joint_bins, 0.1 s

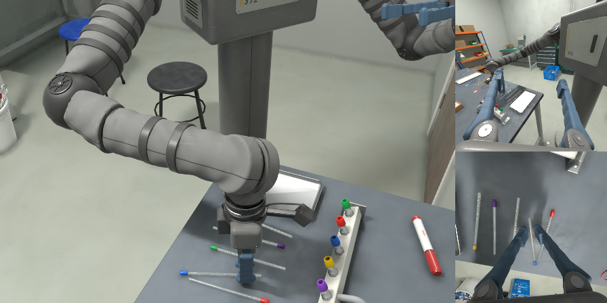R joints 54 50 -61 92 -147 110 -61, 546 -324 24, 1 2 -100, 88 -48 0, 14. L joints 27 31 -1 113 -89 114 -100, 382 138 348, -30 -95 -7, -91 31 -29, 124. Camera 938 -576 676, -68 38 -63, 49 87 -1

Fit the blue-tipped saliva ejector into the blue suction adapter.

127 128 128 127 128 127 129 29 128 128 128 128 128 128 128 255
